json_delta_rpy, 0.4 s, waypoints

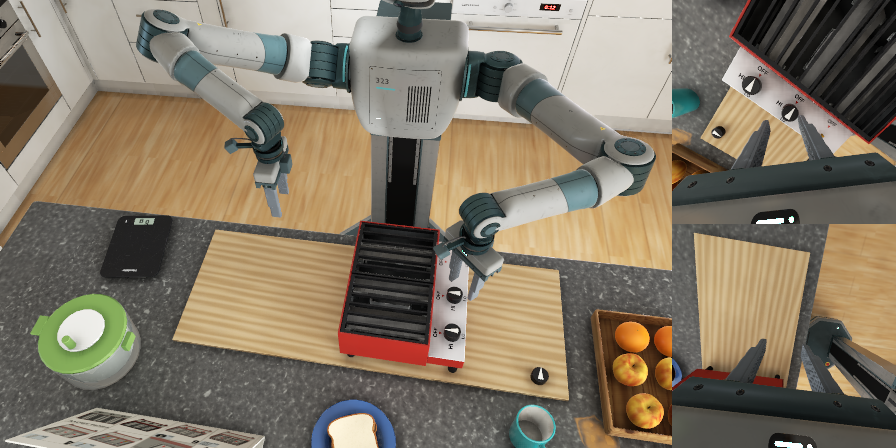R 465 -273 1162, 0 0 -100, -100 0 0, 65. L 607 195 1104, 0 0 -100, -71 -70 0, 52. Base. Camera 1288 76 2193, -59 -15 -79, -18 98 -5

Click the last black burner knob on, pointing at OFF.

{"right": {"position": {"x": 0.5, "y": 0.7, "z": -0.1}, "rotation": {"roll": 0.1, "pitch": 0.0, "yaw": 0.0}}, "left": {"position": {"x": 71.4, "y": 122.3, "z": -73.9}, "rotation": {"roll": -0.1, "pitch": -0.1, "yaw": 18.7}}, "base": {"forward": -0.1, "left": -0.1, "turn_left": 0.0}}
